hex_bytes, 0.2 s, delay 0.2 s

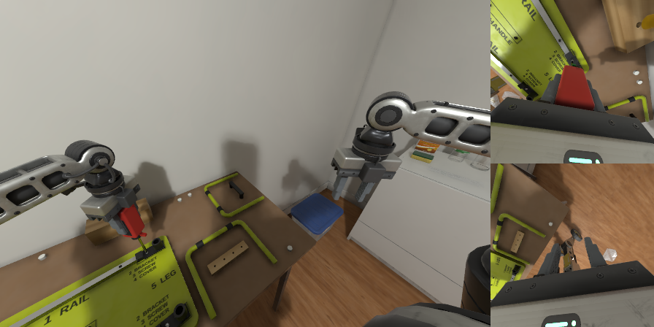R 258 294 299, -1 100 0, 99 1 -10, 46. L -321 383 287, -1 100 -1, 12 1 99, 42. Base. Head -25 34. Camera 560, 0 55 83, 100 0 0

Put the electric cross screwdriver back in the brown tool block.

80080080080080080094E7FB7FD7A07F57FB7F6FCC800800800800800
